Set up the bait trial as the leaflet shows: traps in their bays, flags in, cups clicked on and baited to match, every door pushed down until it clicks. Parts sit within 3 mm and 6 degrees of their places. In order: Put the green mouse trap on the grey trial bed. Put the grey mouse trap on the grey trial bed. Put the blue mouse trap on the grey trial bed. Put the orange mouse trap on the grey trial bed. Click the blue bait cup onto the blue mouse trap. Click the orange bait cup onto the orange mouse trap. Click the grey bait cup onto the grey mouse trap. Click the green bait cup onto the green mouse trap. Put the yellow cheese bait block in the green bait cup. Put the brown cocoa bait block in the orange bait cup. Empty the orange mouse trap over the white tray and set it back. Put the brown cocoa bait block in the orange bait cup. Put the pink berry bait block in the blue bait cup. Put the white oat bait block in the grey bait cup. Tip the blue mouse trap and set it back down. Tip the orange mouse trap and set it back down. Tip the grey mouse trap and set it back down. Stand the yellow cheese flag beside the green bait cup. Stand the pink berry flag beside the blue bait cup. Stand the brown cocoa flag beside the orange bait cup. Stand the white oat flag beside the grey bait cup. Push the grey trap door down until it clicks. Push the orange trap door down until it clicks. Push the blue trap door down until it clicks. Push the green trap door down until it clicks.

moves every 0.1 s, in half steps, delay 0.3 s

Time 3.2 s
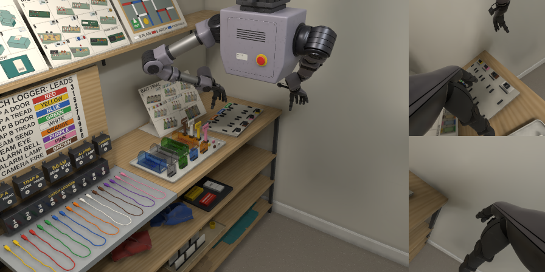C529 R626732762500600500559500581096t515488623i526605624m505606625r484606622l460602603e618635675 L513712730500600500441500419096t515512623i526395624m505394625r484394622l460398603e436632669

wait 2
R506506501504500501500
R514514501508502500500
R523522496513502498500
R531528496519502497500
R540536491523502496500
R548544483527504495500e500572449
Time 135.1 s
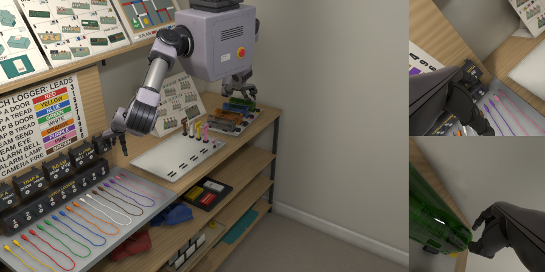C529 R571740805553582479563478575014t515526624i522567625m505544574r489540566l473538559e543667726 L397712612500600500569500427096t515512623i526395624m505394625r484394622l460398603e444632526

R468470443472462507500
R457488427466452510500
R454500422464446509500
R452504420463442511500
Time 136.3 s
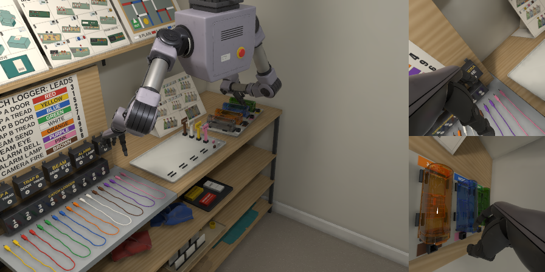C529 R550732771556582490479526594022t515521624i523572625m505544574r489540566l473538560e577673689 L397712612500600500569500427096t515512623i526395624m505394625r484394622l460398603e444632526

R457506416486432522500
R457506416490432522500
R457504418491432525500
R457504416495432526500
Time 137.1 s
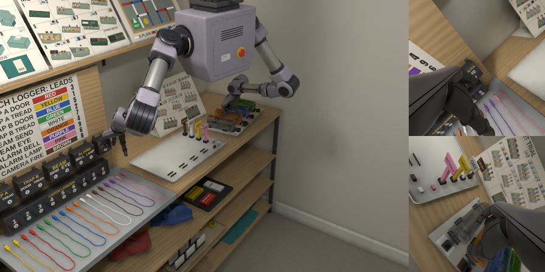C529 R531733738528594518407523528022t515521624i523572625m505544574r489540566l473538560e593663667 L397712612500600500569500427096t515512623i526395624m505394625r484394622l460398603e444632526

R460508421507444528500
R458506421509448528500
R459508419510450531500
R460510421514452531500
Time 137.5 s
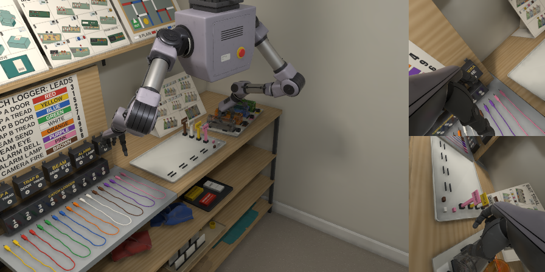C529 R522734722500596527401504485022t515521624i523572625m505544574r489540566l473538560e597658660 L397712612500600500569500427096t515512623i526395624m505394625r484394622l460398603e444632526

R460516423515454529500
R464540432514462523500
R471564448511472518500
R483566470506484511500
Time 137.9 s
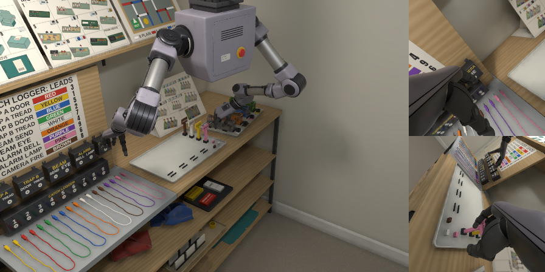C529 R512735706471591530414489451022t515521624i523572625m505544574r489540566l473538560e596657654 L397712612500600500569500427096t515512623i526395624m505394625r484394622l460398603e444632526

R494552489
R500528498
hold
R500502500
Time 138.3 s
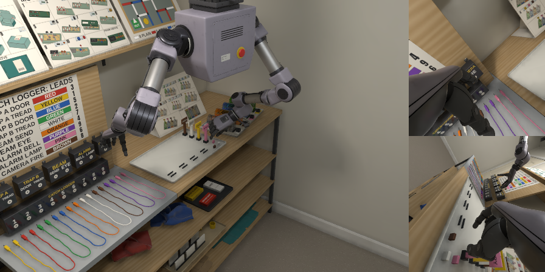C529 R505745695453583530427483433022t515521624i523572625m505544574r489540566l473538560e588661650 L397712612500600500569500427096t515512623i526395624m505394625r484394622l460398603e444632526

hold
hold
hold
hold
R500514500t501504500i500498500
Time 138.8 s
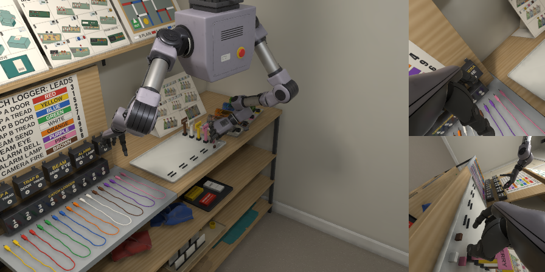C529 R505749694453583529428483433022t515521624i523572625m505544574r489540566l473538560e586663651 L397712612500600500569500427096t515512623i526395624m505394625r484394622l460398603e444632525

R502528498500500502500t500508500i499495500
R500536498t500511500i499491500
R502534500t500511500i499490500
R500526500t500506500i499490500
R500518500t501503499i500497499l500500499
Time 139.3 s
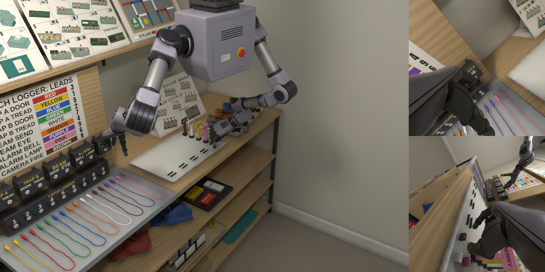C529 R506753694452583529428482433016t515526624i522569625m505544574r489540566l473538560e585664652 L397712612500600500569500427096t515512623i526395624m505394625r484394622l460398603e444632525

R500510500t501507498i500494498m500500497r500500497l500500498
R500506500t501511496i499492496l500500497
Rt501510497m500500497r500500497
Ri499491497m500500497r500500497l500500498
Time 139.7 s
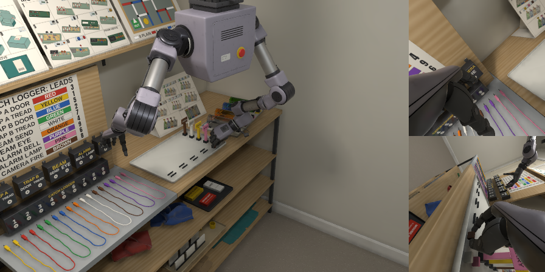C529 R505758694452583529428482433004t515533624i522561625m505544573r489540566l473538559e583666654 L397712612500600500569500427096t515512623i526395624m505394625r484394622l460398603e444632526

Rm500500497r500500497l500500498
Ri499492498m500500497l500500498
R500496500m500500497r500500497l500500498
R500476502
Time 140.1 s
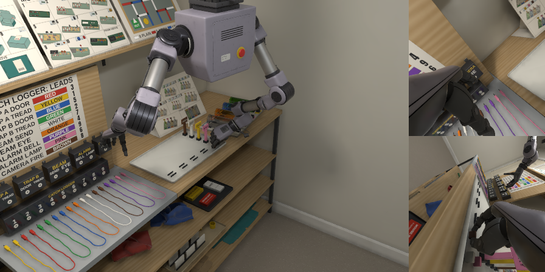C529 R506758694452583529428482433002t514535623i522560624m505544569r489540561l473538556e583666654 L397712612500600500569500427096t515512623i526395624m505394625r484394622l460398603e444632526

R501452504500502498500m500500497r500501497l500501498
R508430514495510493500
R514422525486520489500
R519438538481530484500m500501498r500501499l500501498
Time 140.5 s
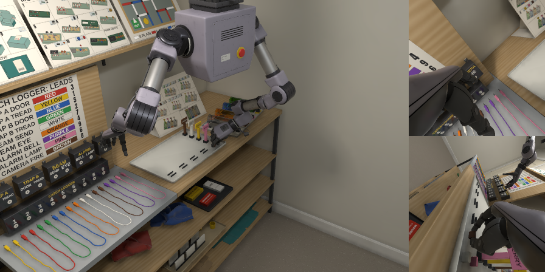C529 R506753695453583529428482433002t514535623i522560625m505544566r488540558l473538554e585664652 L397712612500600500569500427096t515512623i526395624m505394625r484394622l460398603e444632526

R522466547479538480500
R521484549480542476500
R523486551481546474500
R523488549483548474500
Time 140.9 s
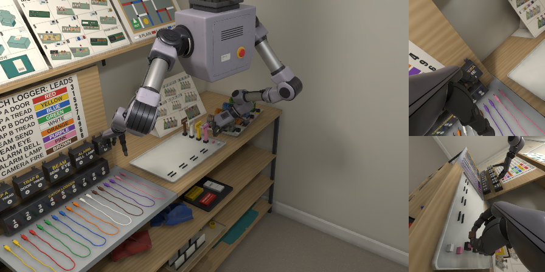C529 R510742701467591526415484450002t514535623i522560625m505545563r488542557l472540552e591660652 L397712612500600500569500427096t515512623i526395624m505394625r484394622l460398603e444632526

R523488549485552473500
R525490552485556473500
R525490552487558473500
R523490549491558474500
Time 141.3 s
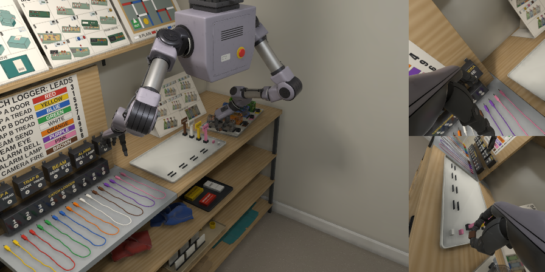C529 R516739711493598520402496483002t514535623i522560625m505545563r488542556l472540551e590661652 L397712612500600500569500427096t515512623i526395624m505394625r484394622l460398603e444632525

R523490549495562473500t503508498r500501499
R523490551497564473500
R525490552499566473500
R525492552501568476500
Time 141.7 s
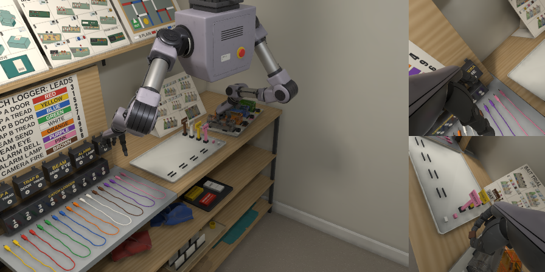C529 R521737720514598511402512518002t514535623i522560625m505545563r488542556l472540551e586663652 L397712612500600500569500427096t515512623i526395624m505394625r484394622l460398603e444632525

R525492550505570476500
R527492552506572477500
R527492550510570480500
R529492552514570480500
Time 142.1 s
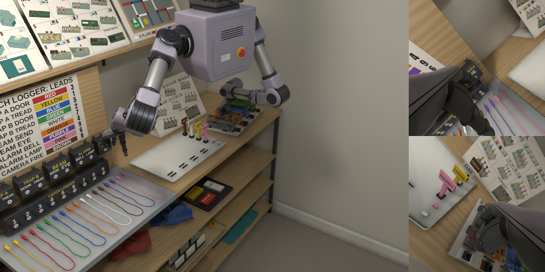C529 R528734731534594496430528565003t515535624i522560625m505545563r488543555l472540551e576670654 L397712612500600500569500427096t515512623i526395624m505394625r484394622l460398603e444632525

R527490550516570483500
R527490550519570483500
R529490548521570484500
R529492548525568486500
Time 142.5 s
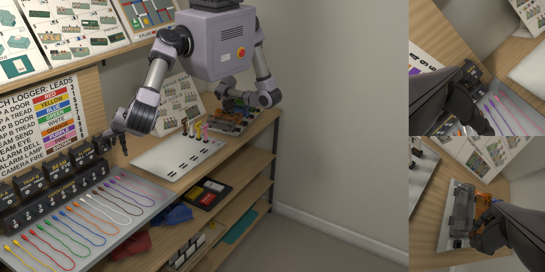C529 R533733740541590486468529590003t515535624i522560625m505545563r488543555l472540551e570674659 L397712612500600500569500427096t515512623i526395624m505394625r484394622l460398603e444632526

R529490550529566489500
R531490549531566490500
R530492546532564492500
R528510544532560492500
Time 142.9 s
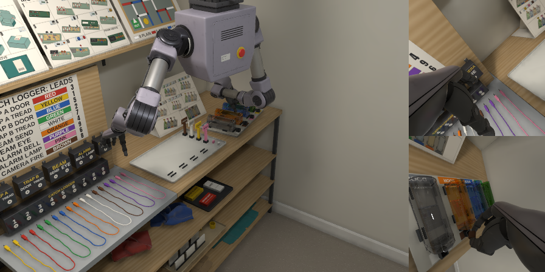C529 R539730751539590480523511597003t515535624i522560625m505545563r488543555l472540551e563678671 L397712612500600500569500427096t515512623i526395624m505394625r484394622l460398603e444632526

R524530535530548493500
R514542521519530496500
R507542507509512498500
R502528502
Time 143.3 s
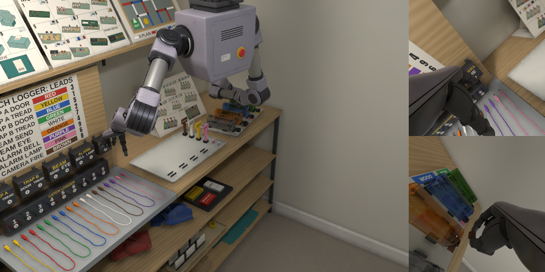C529 R545732760536592485561489579003t515535624i522560625m505545563r488543555l472540551e559679681 L397712612500600500569500427096t515512623i526395624m505394625r484394622l460398603e444632526

R500510500500500500500
hold
hold
hold
